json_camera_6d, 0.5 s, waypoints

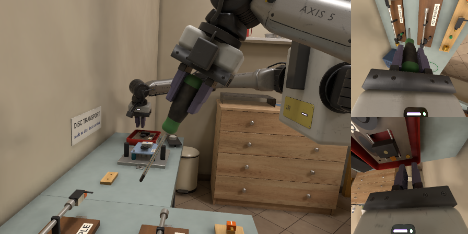R -163 32 1234, -2 90 44, -99 -7 9, 13. L 15 -27 424, -47 86 21, 83 51 -21, 29. Base. Camera 350, 5 -98 -20
{"right": {"position": [-0.163, 0.032, 1.234], "rotation": [-0.116, 0.439, -0.891, -0.993, -0.072, 0.094], "gripper": 0.013}, "left": {"position": [0.015, -0.027, 0.424], "rotation": [0.291, -0.078, 0.954, 0.834, 0.509, -0.213], "gripper": 0.029}, "base": [0.000, 0.000, 0.000]}

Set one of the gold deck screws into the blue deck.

{"right": {"position": [-0.165, 0.054, 1.238], "rotation": [-0.116, 0.439, -0.891, -0.993, -0.073, 0.094], "gripper": 0.013}, "left": {"position": [0.016, -0.028, 0.424], "rotation": [0.291, -0.078, 0.954, 0.834, 0.509, -0.213], "gripper": 0.000}, "base": [0.000, 0.000, 0.000]}
